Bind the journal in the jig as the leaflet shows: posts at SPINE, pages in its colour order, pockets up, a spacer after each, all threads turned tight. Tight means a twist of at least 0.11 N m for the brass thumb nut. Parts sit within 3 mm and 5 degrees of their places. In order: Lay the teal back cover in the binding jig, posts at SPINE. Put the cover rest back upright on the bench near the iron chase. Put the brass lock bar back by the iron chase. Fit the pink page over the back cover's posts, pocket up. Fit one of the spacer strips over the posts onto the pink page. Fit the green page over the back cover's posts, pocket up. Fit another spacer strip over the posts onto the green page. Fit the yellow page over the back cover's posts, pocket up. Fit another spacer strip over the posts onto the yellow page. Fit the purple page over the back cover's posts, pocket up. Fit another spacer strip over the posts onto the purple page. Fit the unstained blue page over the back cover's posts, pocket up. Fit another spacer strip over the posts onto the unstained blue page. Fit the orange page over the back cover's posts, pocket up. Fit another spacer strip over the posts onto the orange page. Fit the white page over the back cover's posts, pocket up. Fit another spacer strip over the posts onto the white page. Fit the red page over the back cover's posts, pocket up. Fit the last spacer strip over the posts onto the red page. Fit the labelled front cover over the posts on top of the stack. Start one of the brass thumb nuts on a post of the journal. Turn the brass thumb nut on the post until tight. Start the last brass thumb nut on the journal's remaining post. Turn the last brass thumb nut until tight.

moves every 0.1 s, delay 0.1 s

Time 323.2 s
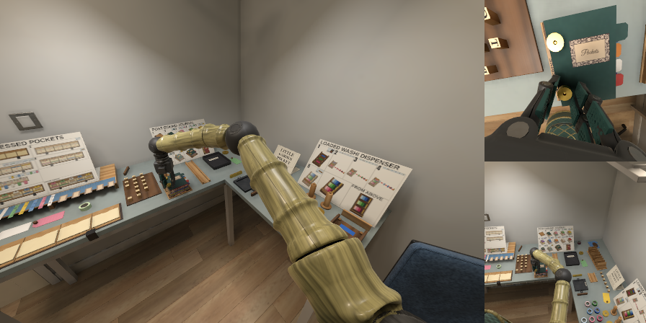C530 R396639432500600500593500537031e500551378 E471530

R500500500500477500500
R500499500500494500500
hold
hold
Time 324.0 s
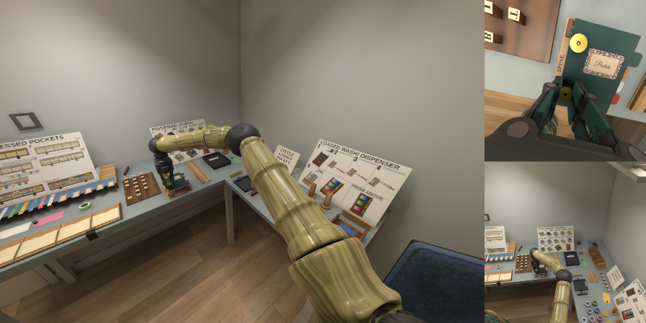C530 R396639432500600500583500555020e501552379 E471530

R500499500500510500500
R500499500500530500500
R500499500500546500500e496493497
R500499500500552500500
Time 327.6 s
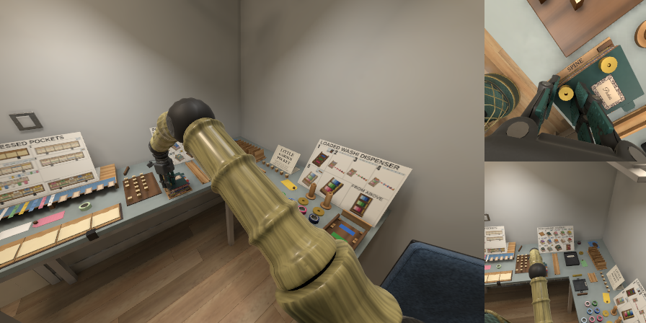C530 R396640432500600500527500596031e468528350 E471530

R499500500500476499500
R500499500500455499500
R500499500500445500500
R500500500500443500500e520504517
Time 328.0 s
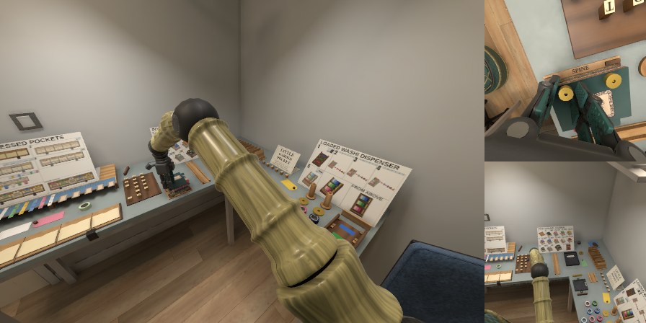C530 R396639432500600500471500596031e472529354 E471530

R500500500500443500500
R500500500500443500500
R500500500500443500500
R499500499500443500500e516508514
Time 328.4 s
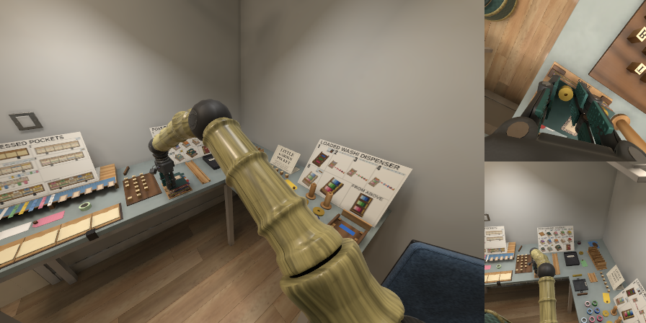C530 R396640432500600500409500541031e479531361 E471530

R500499500501443500500
R500500500501443500500
R500500500500443499500e514511512
R500500500500443499500
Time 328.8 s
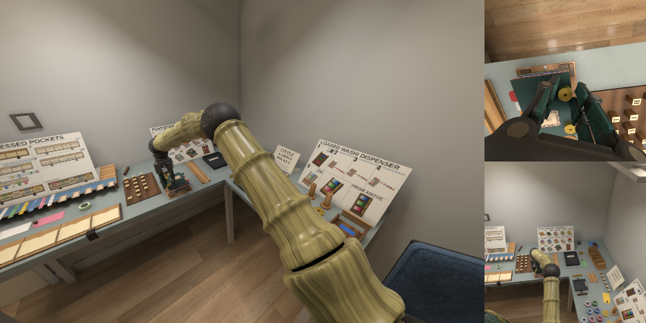C530 R396639432500600500409500458031e486535366 E471530

R500500500500444500500
R500500499500445500500e513511511
R500500499501446500500
R500500501501446500500
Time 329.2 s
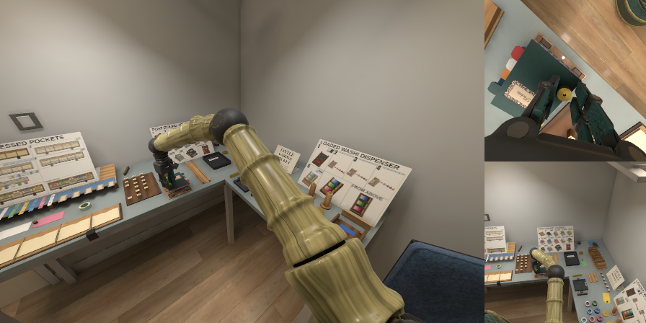C530 R396639432500600500469500405031e491539371 E471530

R500500500500446499500e510512508
R500500499500446499500
R500500500500445500500
R500499499500446500500e509511508
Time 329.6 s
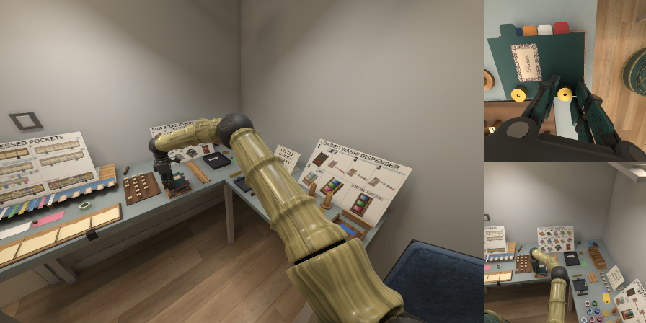C530 R396639432500600500549500413031e495543374 E471530

R500499500501446500500
R500500500501446500500
R500501499500446500500e506511506
R500500500500447500500
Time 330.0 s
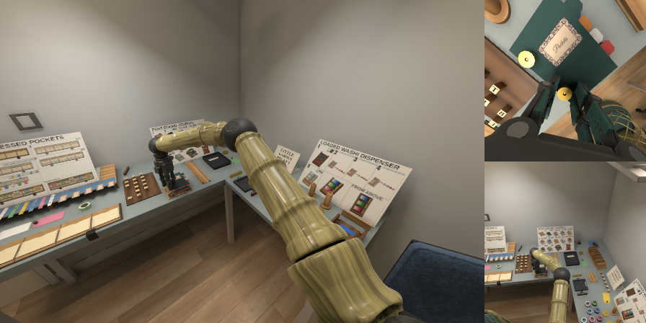C530 R396639432500600500597500475031e498548377 E471530

R500500501501448500500e505511506
R500499499501448499500
R500500499500454499500
R499499500500472500500
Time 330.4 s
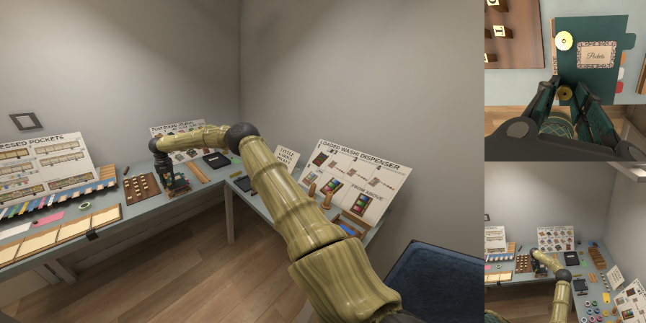C530 R396639432500600500588500548031e500552378 E471530

R500500500
R500500500500499500500
hold
hold
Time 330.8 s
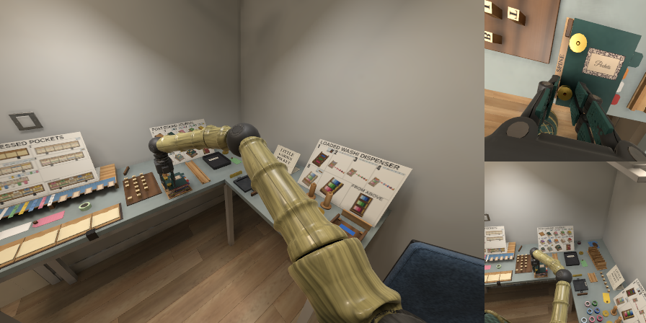C530 R396639432500600500583500555031e500552379 E471530

R500499499500500500485
hold
hold
R500500500
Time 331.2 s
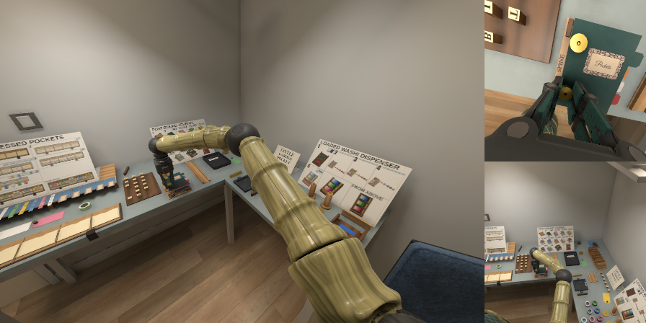C530 R396639432500600500583500555020e500552379 E471530

R500500500500505500500
R500500500500524500500e499500500
R500500500500542500500
R500500500500550501500
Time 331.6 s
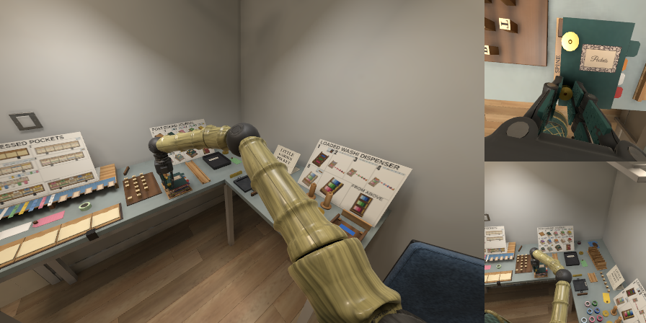C530 R396639432500600500597500525020e499551378 E471530

R500500500500552501500
R500500500500553500500e494491495
R500500500499554500500
R500500500499554500500
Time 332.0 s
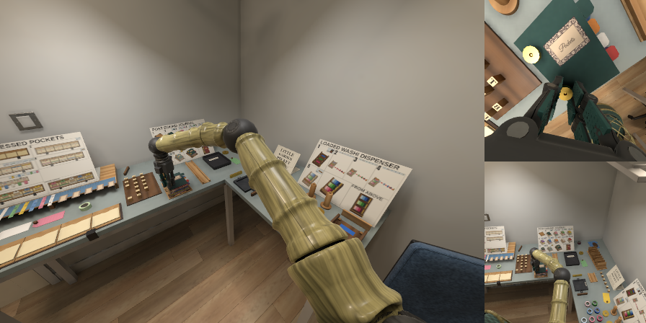C530 R396640432500600500586500449020e497547376 E471530

R500500499500555500500e493490494
R500500499500554500500
R500500499500554500500
R500500499500554500500
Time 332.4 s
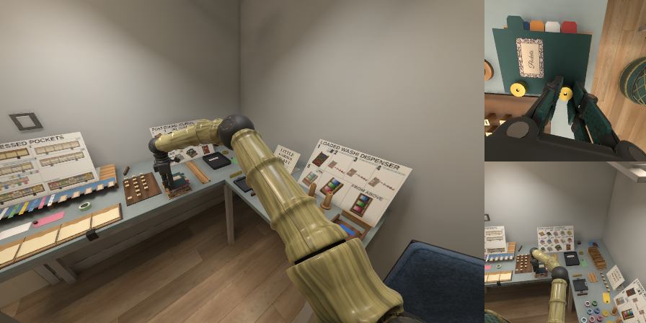C530 R396640432500600500522500402020e494542373 E471530

R500500499500555500500e491490492
R500500499500555500500
R500500499499554500500
R500500499499554500500e489492491
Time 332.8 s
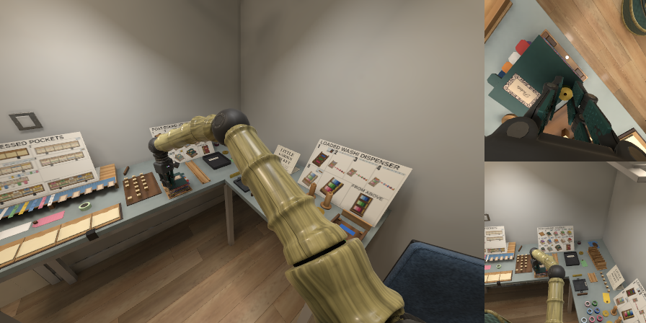C530 R396639432500600500443500418020e489538369 E471530

R500500499500555500500
R500500499500557500500
R500501499499557500500e488492489
R500501499499557500500
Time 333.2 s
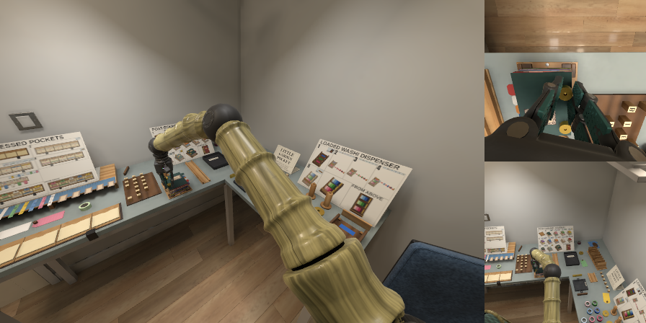C530 R396639432500600500401500488020e484534365 E471530

R500501499500557500500
R500501499500557500500
R500501499500557500500e486494487
R500501499500558500500
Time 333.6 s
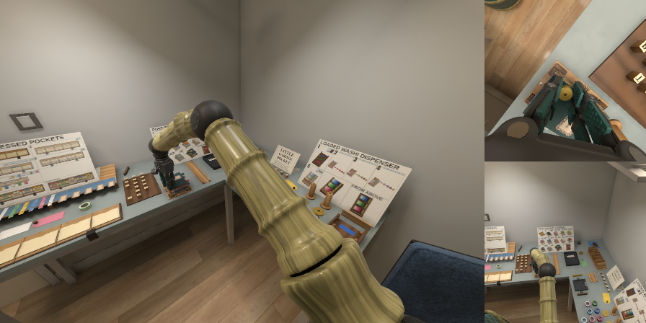C530 R396639432500600500425500567020e477531359 E471530

R500501499500557500500
R500501499500557500500
R500501499500557500500e484498486
R500501499500550500500
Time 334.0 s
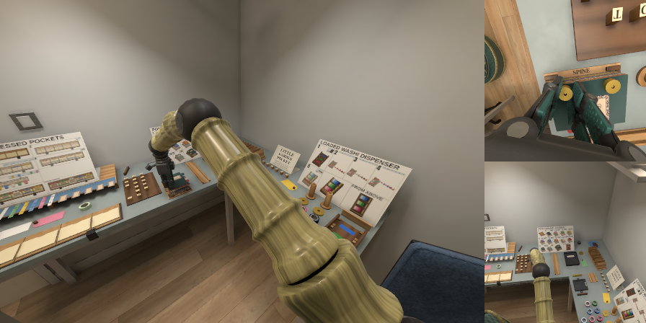C530 R396639432500600500502500600020e470529353 E471530

R501501499500528500500
R500501499500509500500
hold
hold
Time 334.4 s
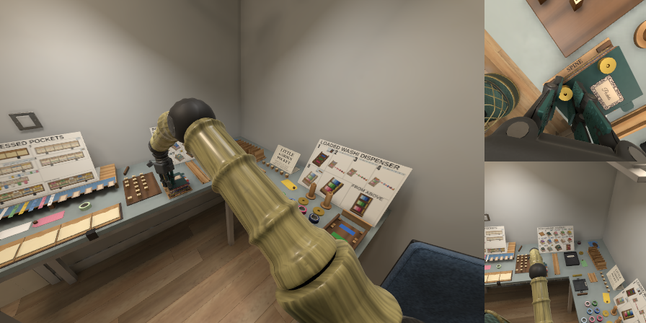C530 R396639432500600500527500596020e468529351 E471530

R501501499500499500511
hold
hold
hold
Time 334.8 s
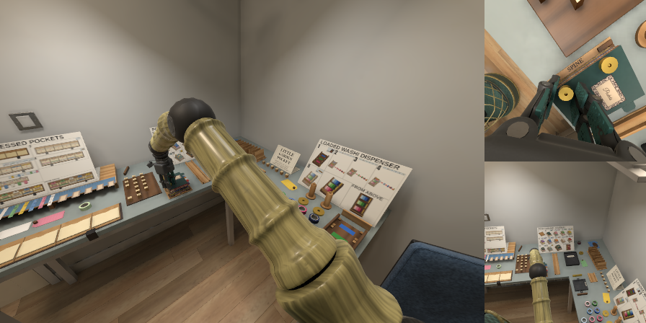C530 R396640432500600500527500596031e468528351 E471530

R499499500500493500500
R499499500500472500500
R500500500500452499500
R500500500500444499500
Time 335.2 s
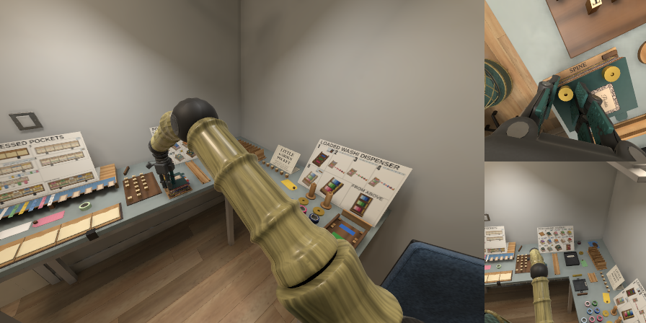C530 R396639432500600500489500599031e471529353 E471530

R500500500500442500500e519504517
R500500499500442500500
R501500500500442500500
R500500500500443500500e517507514
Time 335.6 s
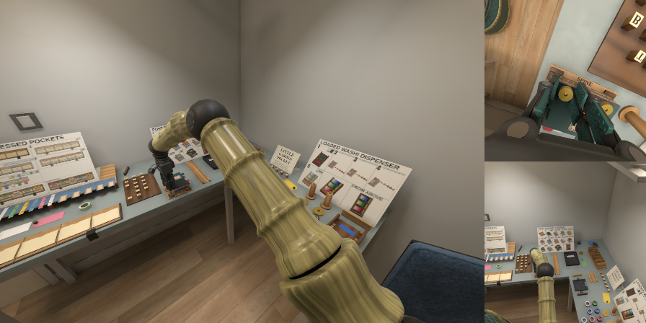C530 R396640432500600500417500556031e478531360 E471530

R499499500500444500500
R500499500501444500500e515508514
R500500500501443500500
R500500499500442499500
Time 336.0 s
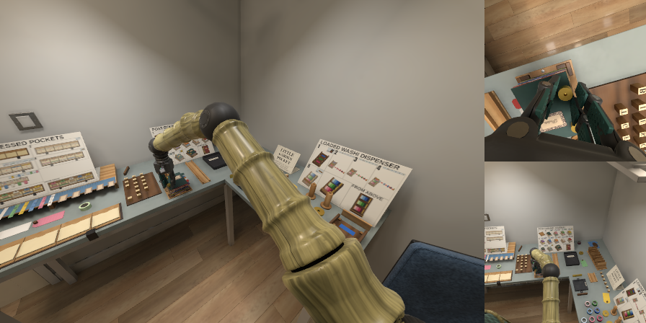C530 R396640432500600500403500474031e485534366 E471530

R500500500500443499500e513512512
R499500500500444500500
R501500500500445500500
R500499499501446500500
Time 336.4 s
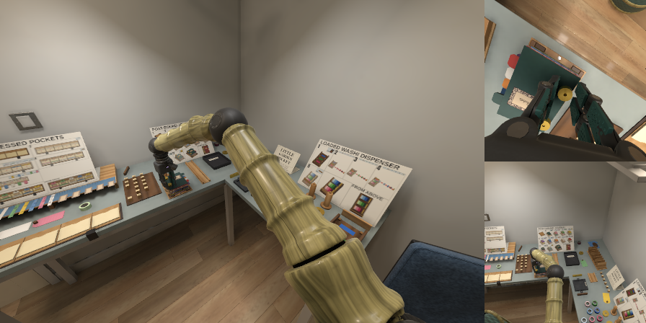C530 R396640432500600500455500411031e490539370 E471530

R499499499501446500500e511511510
R499500499500446499500
R501501501500446499500
R500500500500446500500
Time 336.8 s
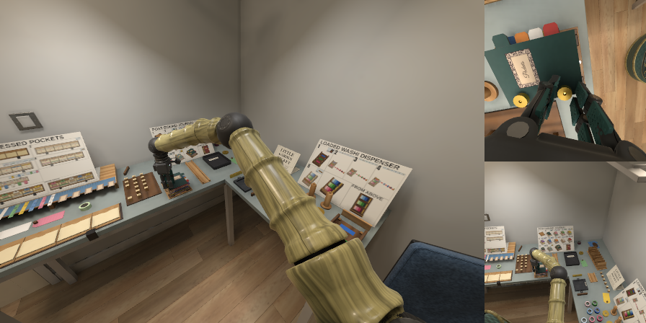C530 R396640432501600500534500406031e494543373 E471530

R500500499500445500500e510512508
R500500500501445500500
R500500500501446500500
R500500499500446500500e507511506
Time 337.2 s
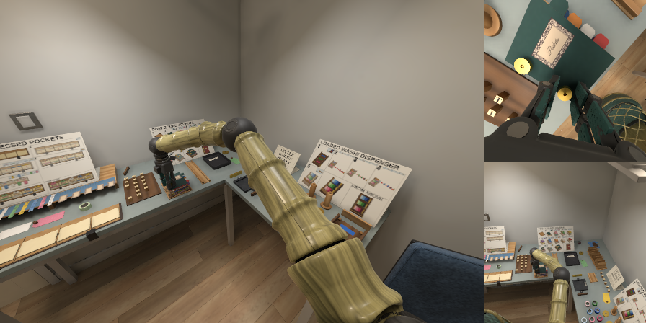C530 R396640432500600500592500461031e497547376 E471530

R500499500500447499500
R500500501501448500500e505511506
R499500499501449500500
R500500499500456500500e507514506
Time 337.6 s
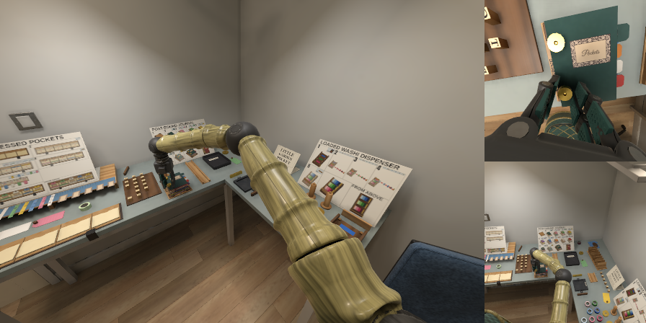C530 R396640432500600500593500537031e500552378 E471530

R500499500500476500500
R501501501500493500500
hold
hold
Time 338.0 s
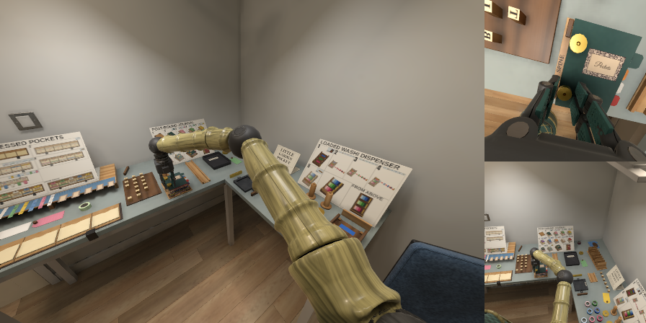C530 R396640432500600500583500556031e501554380 E471530

R500500499500501500485
hold
R500499500500500500500
hold
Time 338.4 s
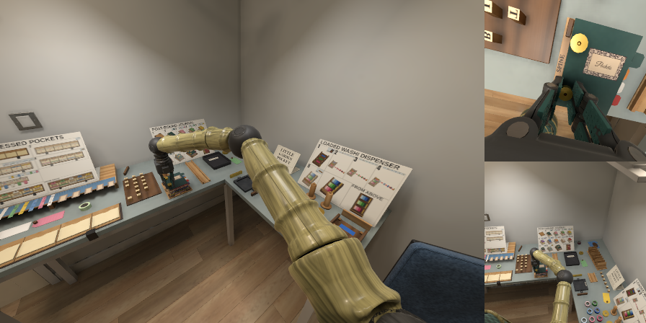C530 R396640432500600500583500556020e501554379 E471530

R500499499500508500500
R500499499500528500500e499497499
R500499499500545500500
R500499499499551500500
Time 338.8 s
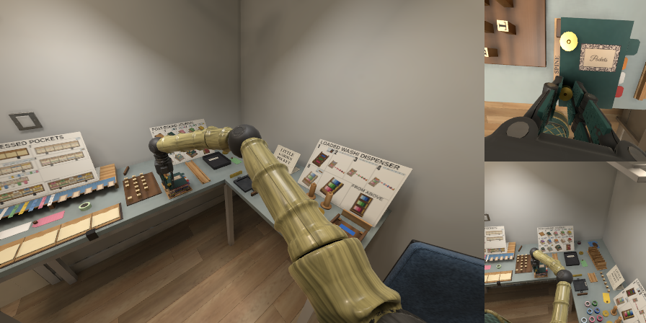C530 R396640432500600500597500522020e501553379 E471530

R500499499499552500500
R500499499500552500500e496492496
R500499499500552500500
R500499499500552501500
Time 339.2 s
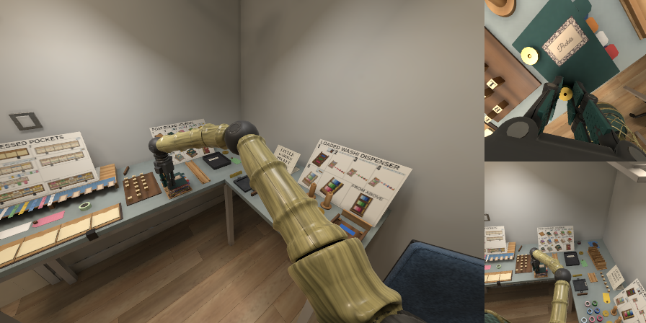C530 R396640432500600500585500447020e498549377 E471530

R500499499500553501500
R500499499499554500500e494492495
R500499499499554500500
R500500499500555500500
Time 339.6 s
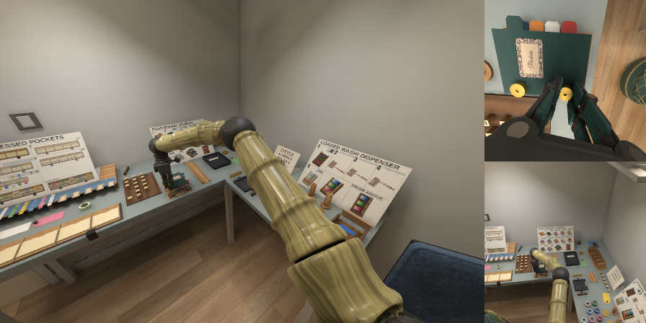C530 R396640432500600500520500402020e495544374 E471530

R500500499500554500500
R500500499500554500500e492491493
R500500499499555500500
R500500499499554500500
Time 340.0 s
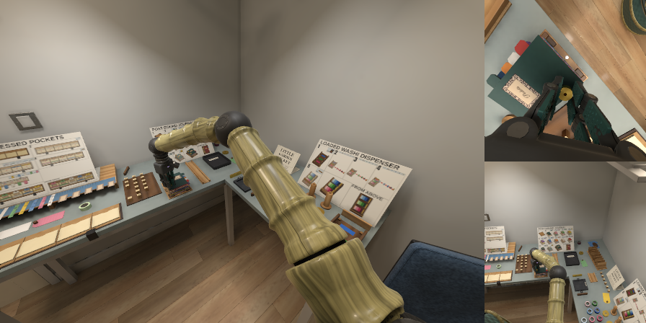C530 R396640432500600500443500418020e491540371 E471530

R500500499500555500500
R500500499500555500500e490491491
R500500499499556500500
R500500499499557500500
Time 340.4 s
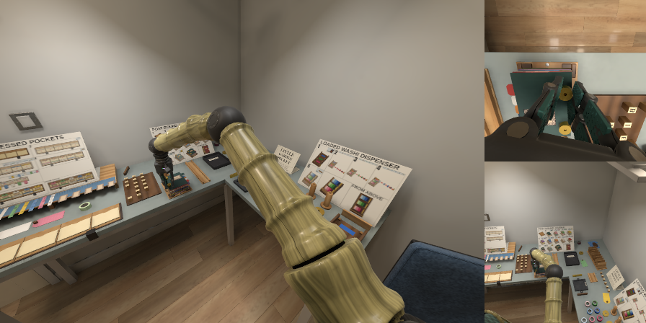C530 R396640432500600500401500487020e486536367 E471530

R500500499500557500500
R500500499500557500500e487491488
R500500499500557500500
R500500499500557500500
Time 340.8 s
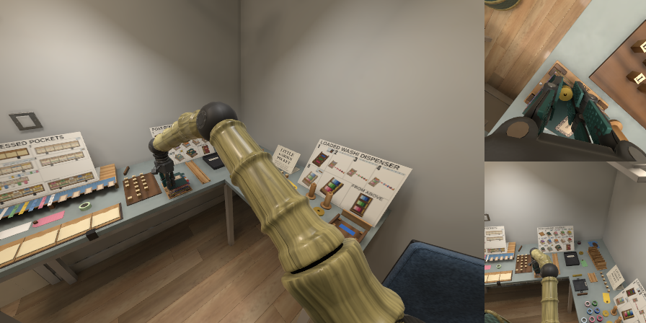C530 R396640432500600500425500566020e480532361 E471530

R500500499500557500500e485494487
R500500499500557500500
R500500499500557500500
R500500499500550500500
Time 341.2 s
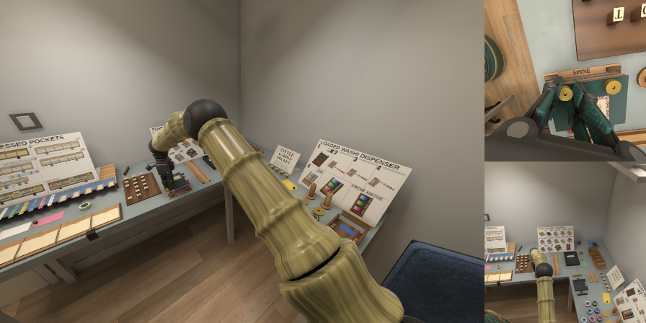C530 R396640432500600500500500600020e473530355 E471530

R500500499500529500500
R500500499500509500500
hold
hold
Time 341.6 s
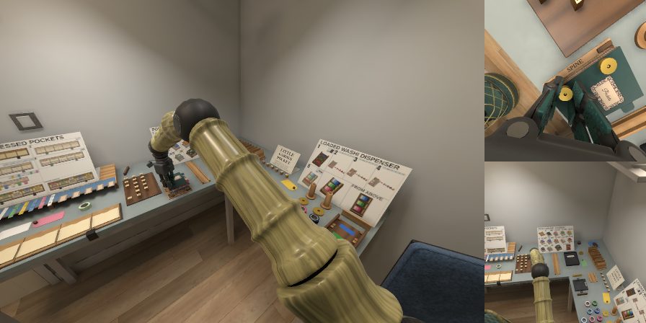C530 R396640432500600500527500596020e470529353 E471530

R501500499500499500511
hold
hold
hold
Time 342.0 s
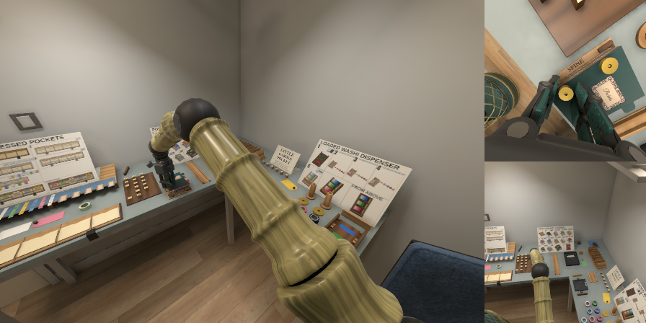C530 R396640432500600500526500597031e471529353 E471530

R500500500500493500500
R500500500500472500500e510503509
R500500500500452500500
R500499500500443500500
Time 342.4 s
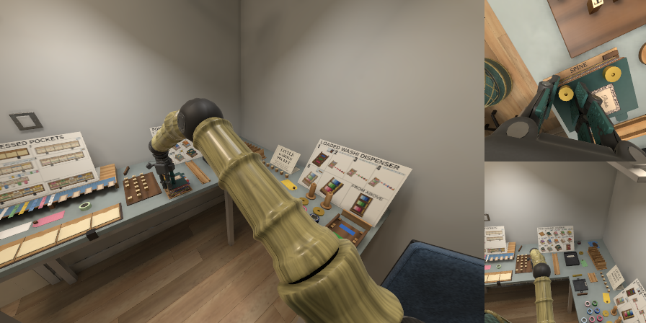C530 R396640432500600500488500599031e474529356 E471530

R500499500501442499500e517505515
R499500499501443499500
R500500500500443500500
R500500500500442500500
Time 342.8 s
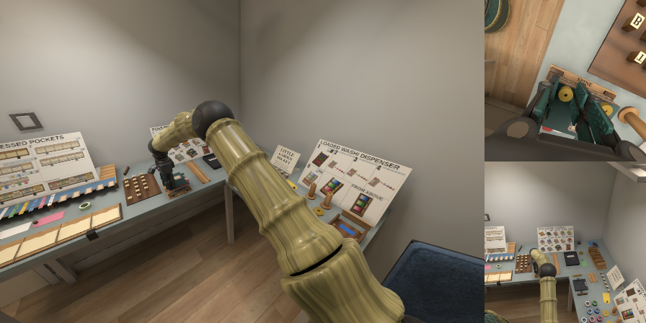C530 R396640432500600500417500555031e481532362 E471530

R500499500500442500500e517510515
R500500500500444499500
R500500501500446499500
R499500499500445500500
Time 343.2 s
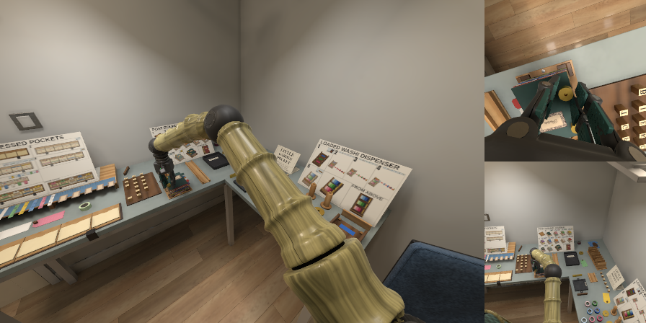C530 R396640432500600500403500474031e487536367 E471530

R500500499500445500500e514510511
R501500500500445500500
R500500500501445500500
R499500499501446500500e510511509
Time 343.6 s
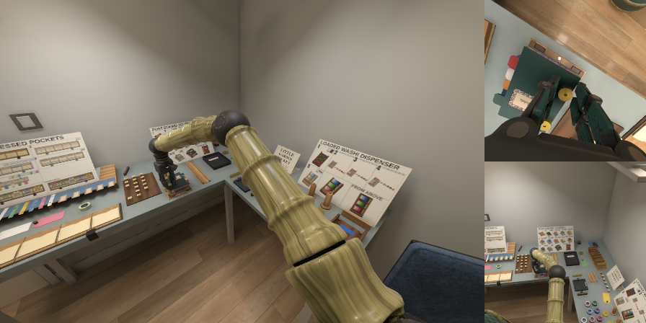C530 R396640432500600500453500412031e492540371 E471530

R500499499500445499500
R501500501500445499500
R500500500500446500500e509512508
R499500499501446500500
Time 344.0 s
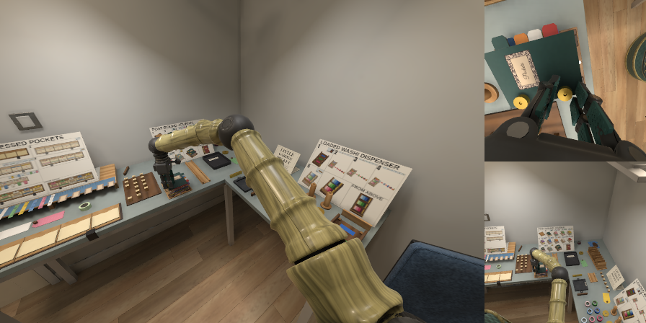C530 R396640432500600500533500406031e496545375 E471530

R500500500501447500500
R500500499500447500500e507511506
R500500500500447500500
R500500501501448500500
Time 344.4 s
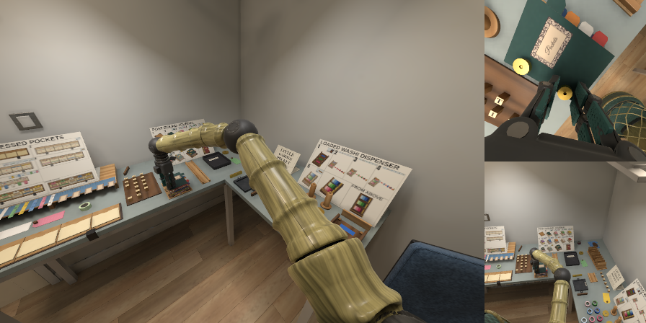C530 R396640432500600500591500457031e499549377 E471530

R500500499501448499500e505511505
R500500499500448499500
R500500500500448500500e507514506
R500499500500451500500e510524509
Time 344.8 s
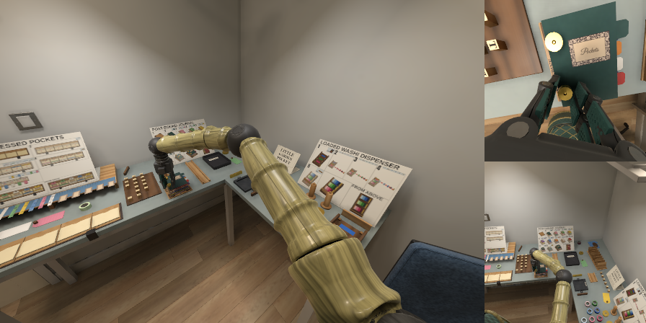C530 R396640432500600500594500534031e501554379 E471530

R500500500500467500500
hold
hold
hold
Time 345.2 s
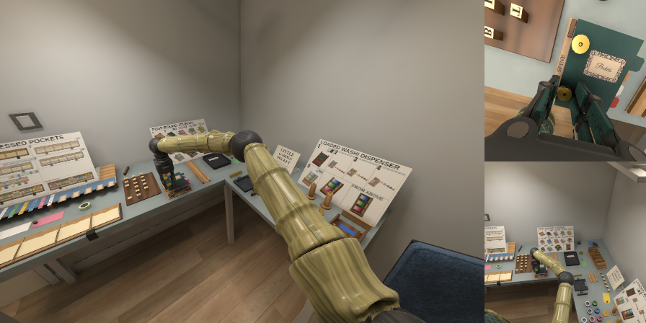C530 R396640432500600500580500559031e503559381 E471530

R500500499500500500485
hold
hold
R500499500
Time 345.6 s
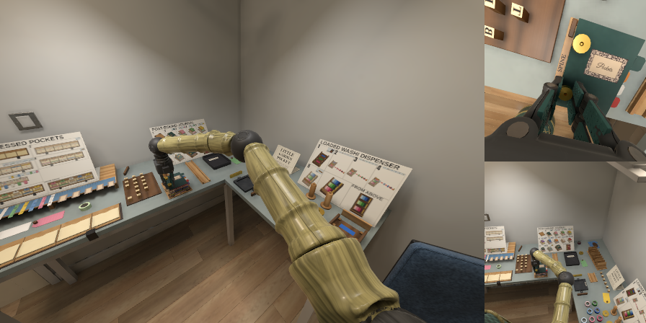C530 R396640432500600500580500560020e503559381 E471530

R500499500501503500500
R500499499500519500500e493482494
R500499500500539500500e488473490
R500499500500550500500
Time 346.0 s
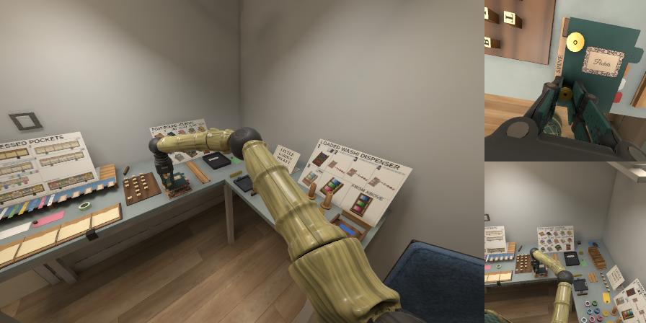C530 R396640432500600500594500534020e501553379 E471530

R500499499500552500500
R500499500499552500500
R500499500499552500500e494492495
R500499499500553500500
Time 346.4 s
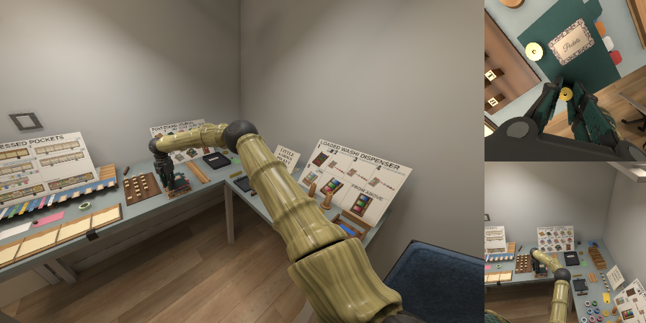C530 R396640432500600500591500458020e498548377 E471530

R500499499500554500500
R500499499500554500500e493490494
R500500499500554500500
R500500499500555500500
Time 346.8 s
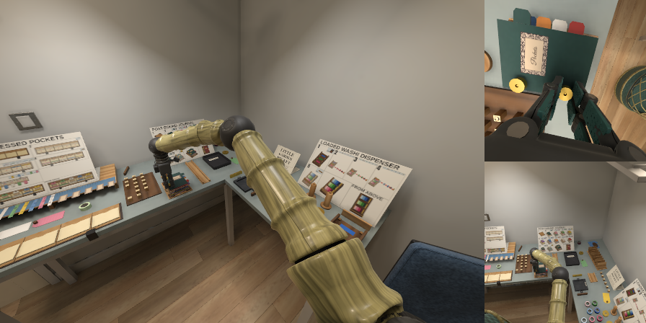C530 R396640432500600500531500405020e495543374 E471530

R500500499500554500500
R500500499500554500500e492491493
R500500499499555500500
R500500499499555501500
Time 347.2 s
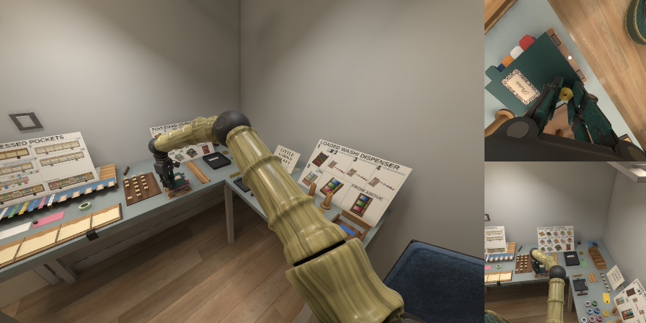C530 R396640432500600500453500412020e491539370 E471530

R500500499500555500500
R500500499500554500500
R500500499499555500500e488492490
R500500499499557500500
